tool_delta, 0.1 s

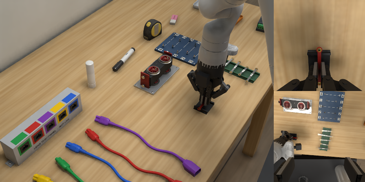R 241 441 984, 0 100 0, 50 0 87, 85. L 200 744 801, 0 100 0, 82 0 -58, 5. Camera 1584, 0 67 74, 100 0 0

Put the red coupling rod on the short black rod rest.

R500500500 L500499507500500499496
